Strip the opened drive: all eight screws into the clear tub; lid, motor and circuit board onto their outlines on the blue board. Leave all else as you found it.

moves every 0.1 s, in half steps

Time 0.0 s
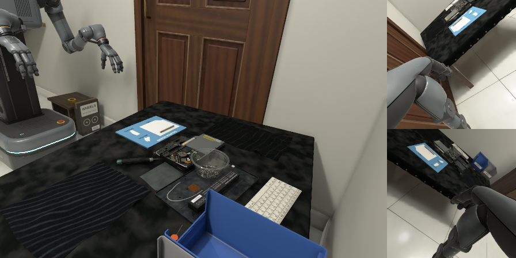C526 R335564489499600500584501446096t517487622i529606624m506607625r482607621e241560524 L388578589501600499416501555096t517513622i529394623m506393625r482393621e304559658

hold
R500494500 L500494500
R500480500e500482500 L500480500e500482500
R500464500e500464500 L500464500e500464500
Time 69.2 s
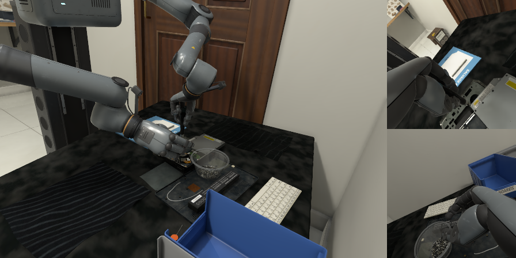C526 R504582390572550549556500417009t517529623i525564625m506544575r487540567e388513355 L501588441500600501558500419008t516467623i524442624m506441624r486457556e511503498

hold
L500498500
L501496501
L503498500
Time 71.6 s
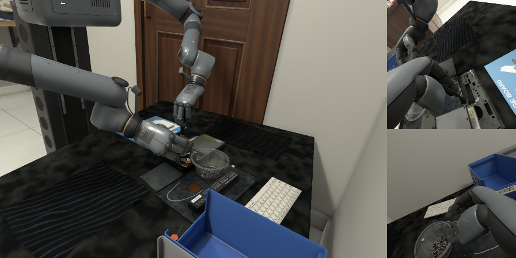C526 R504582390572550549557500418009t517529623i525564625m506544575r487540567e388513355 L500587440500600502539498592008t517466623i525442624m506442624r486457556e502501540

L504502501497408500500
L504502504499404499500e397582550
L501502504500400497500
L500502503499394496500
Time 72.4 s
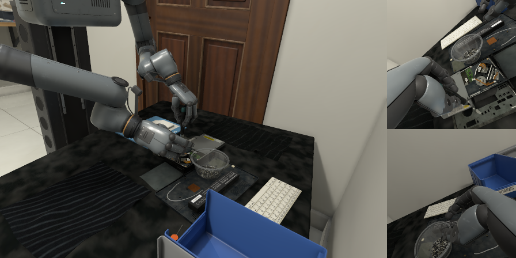C526 R504582390572550549556500417009t517529623i525564625m506544575r487540567e388513355 L501586440499600499408499540008t517466623i525442624m506442624r486457556e451537539

L499504499503386497500
L501502499501398499500e464530400
L501496499501424499500e508514432
L501492499501470499500
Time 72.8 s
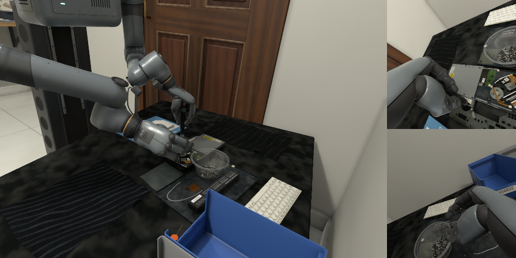C526 R504582390572550549556500417009t517529623i525564625m506544575r487540567e388513355 L501586440500600499403499477008t517466623i525442624m506442624r486457556e443544519

L499492499501538501500e531490542
L497494500503590506500t504468486i498521490m500514493e553474591
L500496500501612507500t503471488i498519491m500513494
L503498500499616507500t504467485i498521490m500515493e584442600
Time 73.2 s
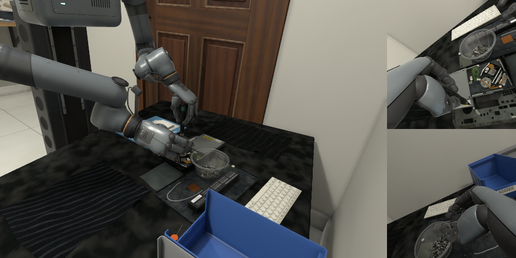C526 R504582390572550549556500417009t517529623i525564625m506544575r487540567e388513355 L500585440497600502409496541008t517467623i524442624m506442624r486457556e453540533

L503498500497616506500t505463481i498523488m500516491
L504496501496614507500t505463482
L507496504494612506500e631394547
L509496503494608506500
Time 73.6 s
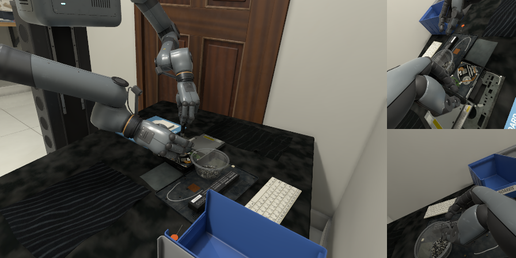C526 R504582390572550549556500417009t517529623i525564625m506544575r487540567e388513355 L501586440496600504471495595008t517467623i524442624m506442624r486457556e477522548

L506496500494602506500
L503496497494594506500
L499496496494592506500
L493496493494592506500
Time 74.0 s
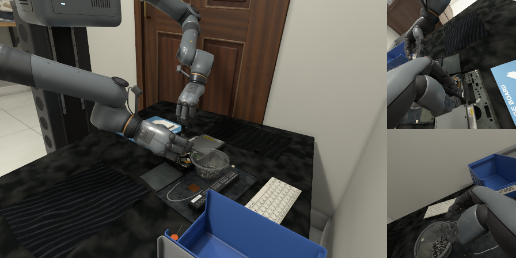C526 R504582390572550549556500417009t517529623i525564625m506544575r487540567e388513355 L501586440496600504540498592008t517467623i524442624m506442624r486457556e499502542

L494496494494598506500
L500498500494606506500
L504498504494612506500
L504500501494616506500
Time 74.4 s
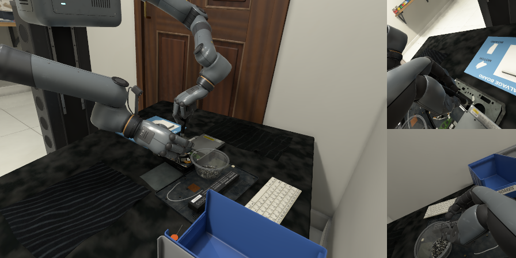C526 R504582390572550549556500417009t517529623i525564625m506544575r487540567e388513355 L501586441497600503594502535008t517467623i524442624m506442624r486457556e507503526

L503500500496616504500e522508398
L501498499496616504500
L500498500496616501500
L497500500496616499500
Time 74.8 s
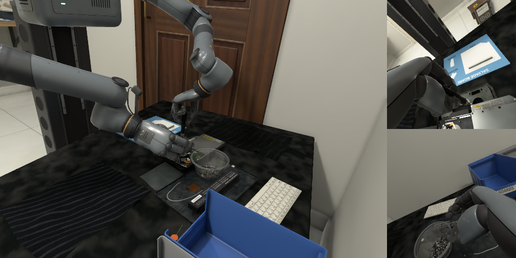C526 R504582390572550549556500417009t517529623i525564625m506544575r487540567e388513355 L502587441498600502588503452008t517467623i524442624m506442624r486457556e510505507

L497500500496600499500e505490446
L497502500497568497500
L497504500499536496500
L497502500499514499500
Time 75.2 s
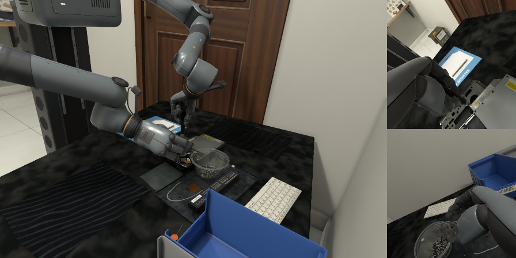C526 R504582390572550549556500417009t517529623i525564625m506544575r487540567e388513355 L501587441500600501560500420008t517467623i524442624m506442624r486457556e511504499

L500502500499504499500
L500502500
hold
hold
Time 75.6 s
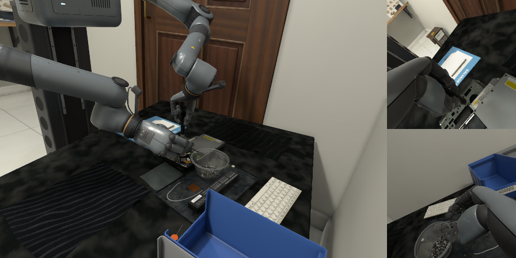C526 R504582390572550549556500417009t517529623i525564625m506544575r487540567e388513355 L501588441501600500558500419008t517467623i524442624m506442624r486457556e511504499

hold
hold
hold
hold
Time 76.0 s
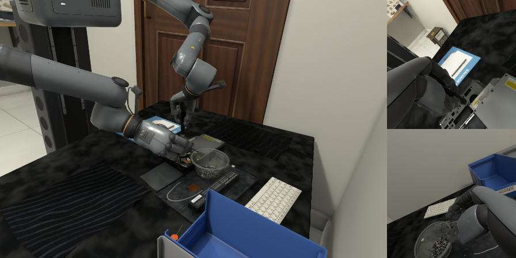C526 R504582390572550549556500417009t517529623i525564625m506544575r487540567e388513355 L501588441501600500558500419008t517467623i524442624m506442624r486457556e511504499

hold
L500498500
L500496500
L497496500
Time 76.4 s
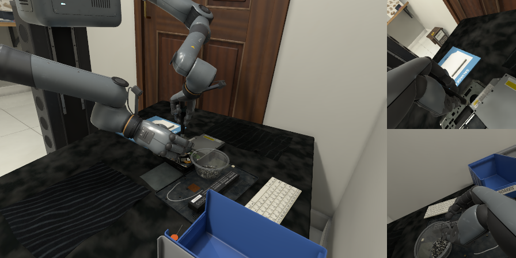C526 R504582390572550549556500417009t517529623i525564625m506544575r487540567e388513355 L501587441501600500558499419008t517467623i524442624m506442624r486457556e511503499

L496498499
hold
L499504499
hold
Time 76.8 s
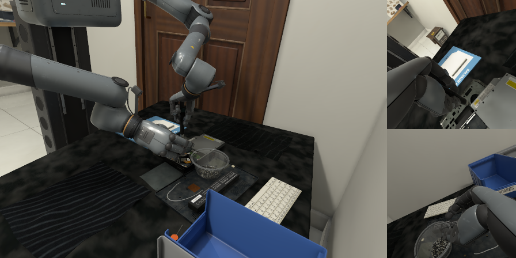C526 R504582390572550549556500417009t517529623i525564625m506544575r487540567e388513355 L501588441501600500558500419008t517467623i524442624m506442624r486457556e511504499

hold
hold
L503502503499480501500
L504504504497456503500
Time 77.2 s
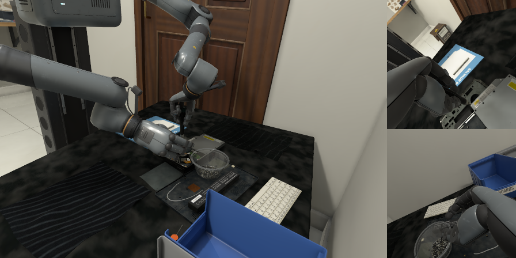C526 R504582390572550549556500417009t517529623i525564625m506544575r487540567e388513355 L501588441500600499566499425008t517467623i524442624m506442624r486457556e510504500

L501504504497428503500
L499502504500404500500
L497502503500390500500t504463482i498522489m500517491e492502576
L499504501500390500500
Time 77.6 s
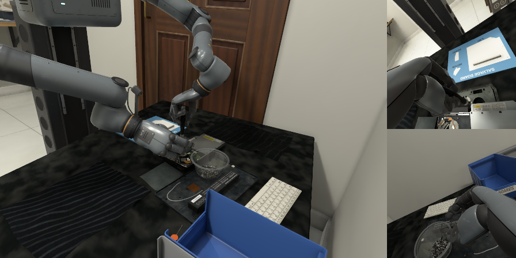C526 R504582390572550549556500417009t517529623i525564625m506544575r487540567e388513355 L501588441501600499599499488008t516467623i524443624m506442624r486457556e509505512

L497502500500388500500
L497502500500390500500
L497502497499388499500e474484589
L497502497499390499500
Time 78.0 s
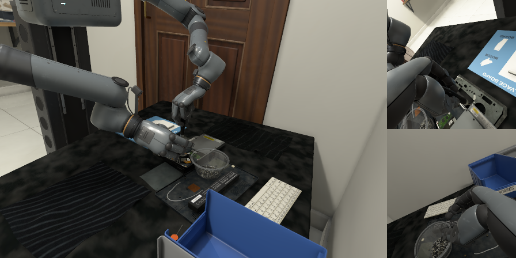C526 R504582390572550549557500418009t517529623i525564625m506544575r487540567e388513355 L500587441502600500576498565008t516467623i524443624m506442624r486457556e505503531

L497502497499398499500
L497502497499406499500
L500502500499408499500e437538559
L503502503499408499500
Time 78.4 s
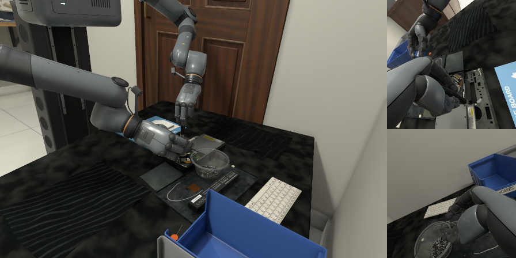C526 R504582390572550549556500417009t517529623i525564625m506544575r487540567e388513355 L500587440501600501516499599008t515467623i524443624m506442624r486457556e496505545

L503502503499402499500e380598539
L501502501497394497500
L500502503500388497500
L497502500501386496500
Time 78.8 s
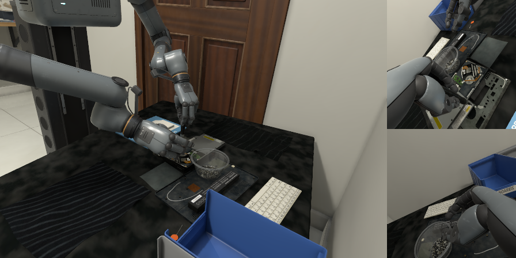C526 R504582390572550549556500417009t517529623i525564625m506544575r487540567e388513355 L501586440499600501441499581008t515467623i524443624m506441624r486457556e468527548

L497502497501386496500e368586423
L497504497501386496500
L500504497503388497500
L500502500501390499500e457534393
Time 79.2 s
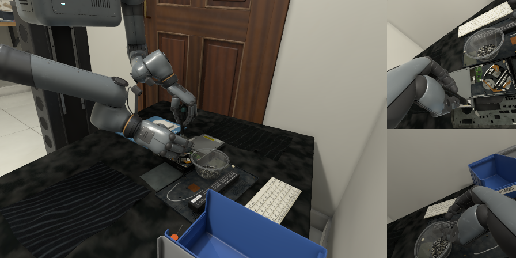C526 R504582390572550549556499417009t517529623i525564625m506544575r487540567e388513355 L501586440499600501400499509008t515467623i524443624m506441624r486457556e443542529

L500498500501410499500t507463482m500518490e506518422
L503492500503442497500e522510452
L500492500503504500500e514500503
L496494499501570504500e525484566
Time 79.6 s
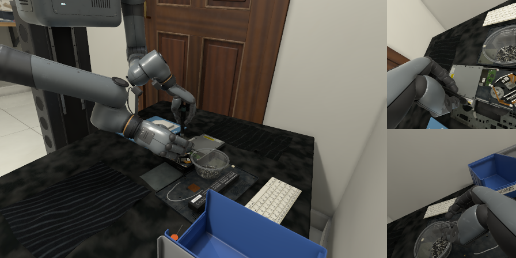C526 R504582390572550549556500417009t517529623i525564625m506544575r487540567e388513355 L501585440499600502401499490008t516467623i524443624m506442624r486457556e445545519

L497496500501606507500
L501498499501614507500e574452604
L504498499499614507500
L503498500496616507500
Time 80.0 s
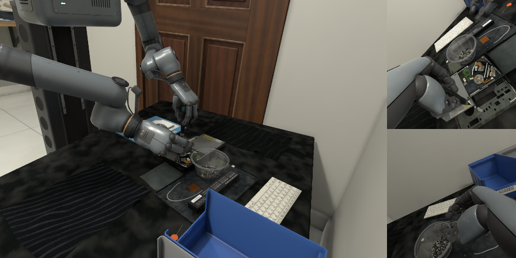C526 R504582390571550549556500417009t517529623i525564625m506544575r487540567e388513355 L501585440497600505426495567008t516467623i524443624m506442624r486457556e459535540

L503496503494616506500e624404565
L507496504494614506500
L509496503494606506500
L506496500494598506500
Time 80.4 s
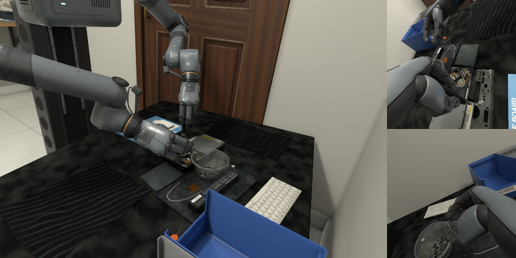C526 R504582390572550549556500417009t517529623i525564625m506544575r487540567e388513355 L501586440498600504500496600008t516467623i524443624m506442624r486457556e487513548

L499496496494594506500
L494494494494596506500e569454444
L494494494494600506500
L496498499494606506500
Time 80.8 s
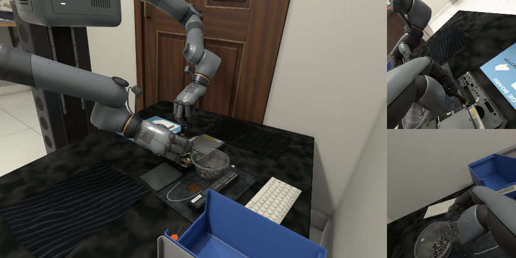C526 R504582390572550549556500417009t517529623i525564625m506544575r487540567e388513355 L500586440499600502566499575008t516467623i524443624m506442624r486457556e502503537

L501500504494612506500
L504500504496616507500
L504498501497616506500
L501498499496614504500
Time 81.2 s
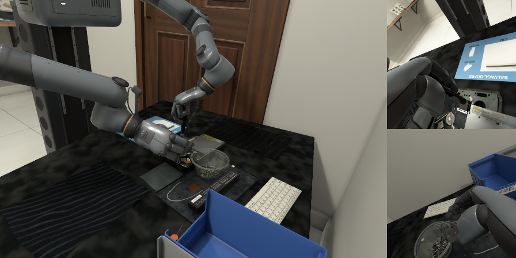C526 R504582390571550549556500417009t517529623i525564625m506544575r487540567e388513355 L501586441497600501600503499008t516467623i524443624m506442624r486457556e508506518

L501498499496614501500e519490409
L500500500496614499500
L500500500496606499500e508486435
L497502500497578497500
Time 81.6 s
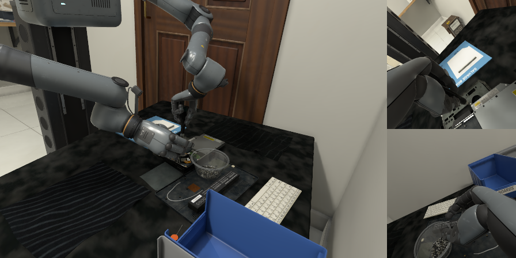C526 R504582390572550549556500417009t517529623i525564625m506544575r487540567e388513355 L502587441498600500574502433008t516467623i524443624m506442624r486457556e511504502

L496502501497546497500
L496504501499520499500
hold
L500502500
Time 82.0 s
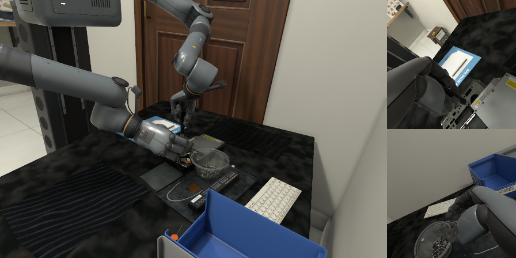C526 R504582390572550549556500417009t517529623i525564625m506544575r487540567e388513355 L501587441499600499559500419008t516467623i524443624m506442624r486457556e511503500

hold
hold
hold
L499498499
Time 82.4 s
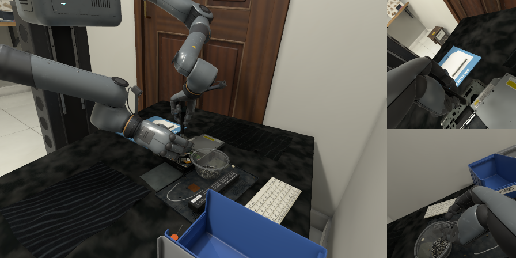C526 R504582390572550549556500417009t517529623i525564625m506544575r487540567e388513355 L501587441499600499559500419008t516467623i524443624m506442624r486457556e511503500

hold
hold
L500502500
hold
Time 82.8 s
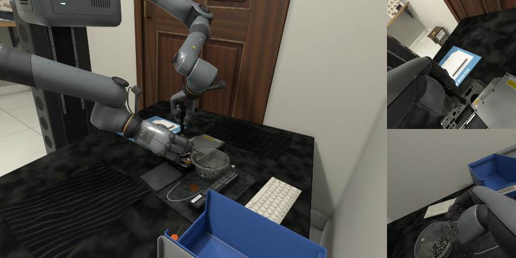C526 R504582390572550549556500417009t517529623i525564625m506544575r487540567e388513355 L501588441499600499559500419008t516467623i524443624m506442624r486457556e511503500

hold
hold
hold
L500502500t507463482i498521490
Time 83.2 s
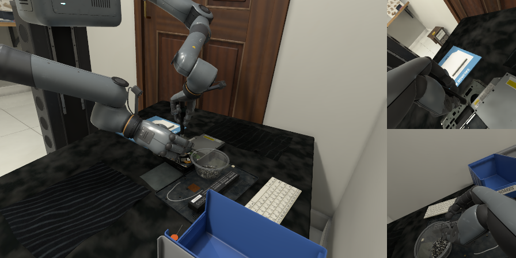C526 R504582390572550549556500417009t517529623i525564625m506544575r487540567e388513355 L501588441499600499559500419008t516467623i524443624m506442624r486457556e511503500

L501504501
hold
L500504500
hold
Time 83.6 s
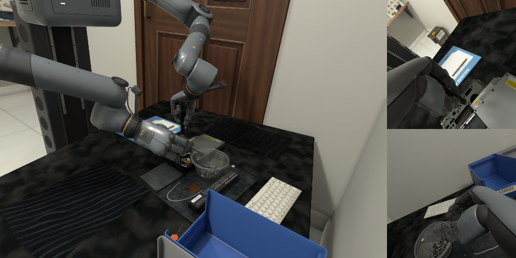C526 R504582390572550549556500417009t517529623i525564625m506544575r487540567e388513355 L501588441499600499559500419008t516467623i524442624m506442624r486457556e511503500

hold
L499504501500482500500
L499504501500458500500
L500504503500426500500
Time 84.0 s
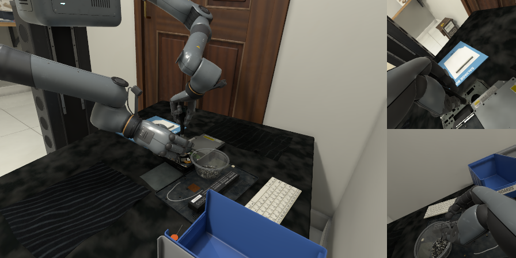C526 R504582390572550549556500417009t517529623i525564625m506544575r487540567e388513355 L501588441500600499575499434008t516467623i524442624m506442624r486457556e510504502

L499502504500402500500
L497502503499392501500e494500578
L497504500500388500500
L497502500500390500500
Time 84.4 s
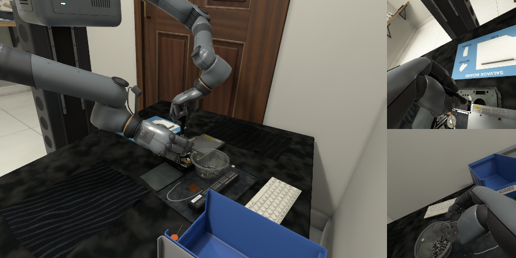C526 R504582390572550549557500418009t517529623i525564625m506544575r487540567e388513355 L500588441501600499600499497008t516467623i524442624m506442624r486457556e509504517

L497502500499388499500
L497502497499388499500
L496502496499388499500
L497502497499396499500
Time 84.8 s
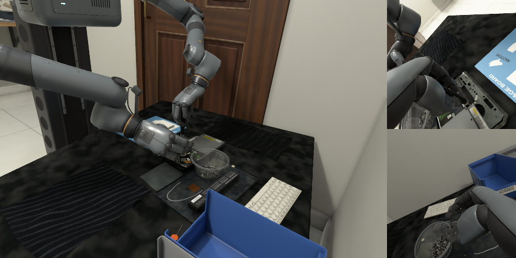C526 R504582390572550549557500418009t517529623i525564625m506544575r487540567e388513355 L500587441502600500562498579008t516467623i524442624m506442624r486457556e503502536

L497502497499406499500
L501502499497410500500
L504502501497408500500e413566552
L503502503499402499500
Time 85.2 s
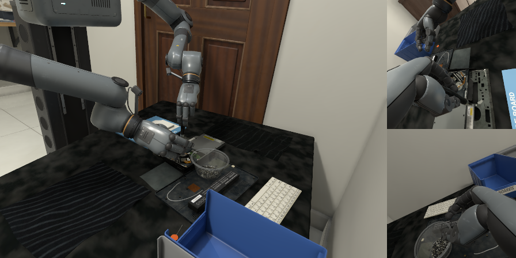C526 R504582390571550549556500417009t517529623i525564625m506544575r487540567e388513355 L500587440501600501498499600008t517467623i524442624m506442624r486457556e491509547

L501502504500392497500
L499502501499390496500
L499502499500386494500
L497504497501386496500
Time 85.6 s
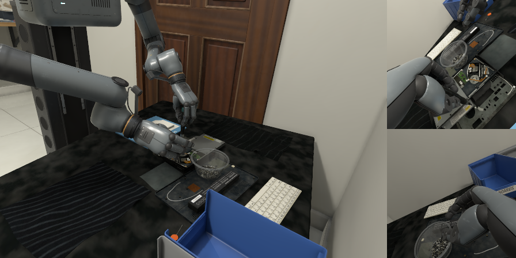C526 R504582390572550549556500417009t517529623i525564625m506544575r487540567e388513355 L501586440500600501425499566008t517467623i524442624m506442624r486457556e460532545

L500504497501388499500
L501504499501388499500e416552392
L500504500503390497500e458534394
L500498500503410497500e504520422
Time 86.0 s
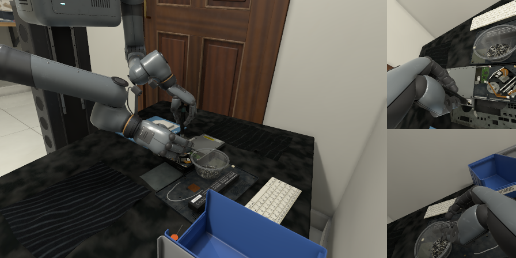C526 R504582390572550549556500417009t517529623i525564625m506544575r487540567e388513355 L501586440499600501400499491008t517467623i524442624m506442624r486457556e442544523

L503492500501440499500e521508450
L500492500501502501500e516498504
L496494499503570503500e525484566
L497496500501606504500
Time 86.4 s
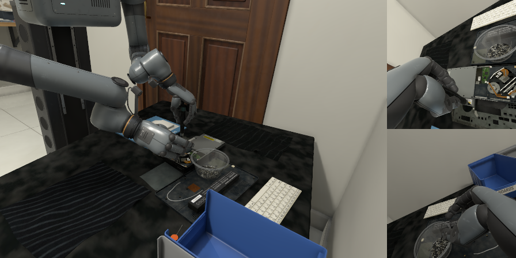C526 R504582390572550549556500417009t517529623i525564625m506544575r487540567e388513355 L501585439499600503400498509008t517467623i524442624m506442624r486457556e447543524

L501498499499616507500
L503498500499616507500e591438598
L503498500497616506500
L503498503494616506500
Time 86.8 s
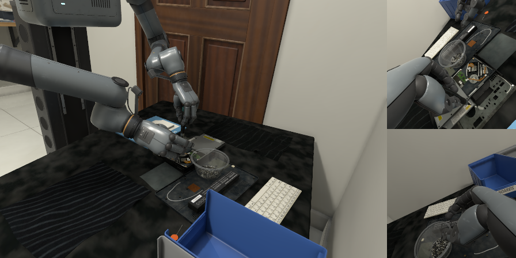C526 R504582390572550549556500417009t517529623i525564625m506544575r487540567e388513355 L501585440498600505443495582008t517467623i524442624m506442624r486457556e465531544

L506498506494614506500
L506496503494608506500
L506494497494598506500
L501494496494594506500
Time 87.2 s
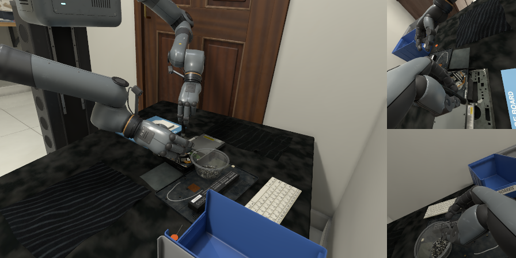C526 R504582390572550549556500417009t517529623i525564625m506544575r487540567e388513355 L501586440499600504509496600008t517467623i524442624m506442624r486457556e492509547

L496494496494596506500
L491496494494598506500
L496498499494606506500
L503498503494612506500
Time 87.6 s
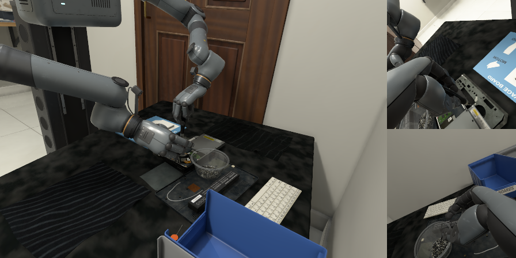C526 R504582390572550549556500417009t517529623i525564625m506544575r487540567e388513355 L500586441499600501581500559008t517467623i524442624m506442624r486457556e504502533

L506498503496614507500
L504500501497614506500
L501500499496614501500e522500401
L500498500496614501500
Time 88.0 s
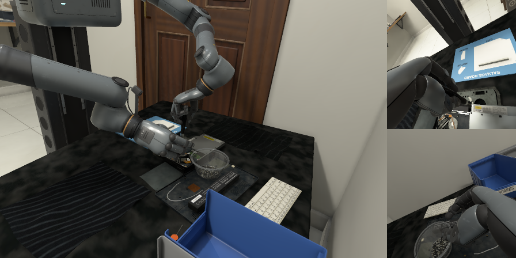C526 R504582390572550549556500417009t517529623i525564625m506544575r487540567e388513355 L501587441497600500599503489008t517467623i524442624m506442624r486457556e509504514

L500498500496616501500
L497500500496608499500e506492433
L497502500497578497500
L497504500499546496500
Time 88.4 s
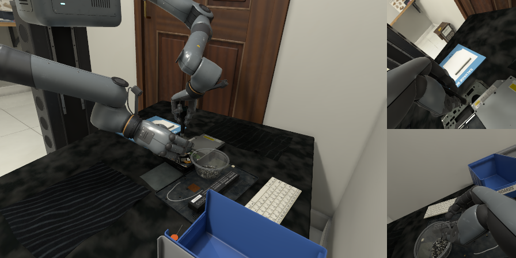C526 R504582390572550549556500417009t517529623i525564625m506544575r487540567e388513355 L501587441498600499563501422008t517467623i524442624m506442624r486457556e511503501

L497504500500520497500
L500502500499506499500
L500502500
hold
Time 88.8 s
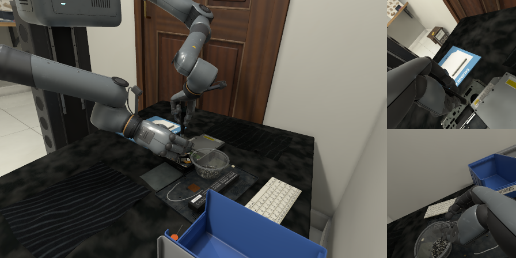C526 R504582390572550549556500417009t517529623i525564625m506544575r487540567e388513355 L501587441499600498558499419008t517467623i524442624m506442624r486457556e511503500

hold
hold
hold
hold
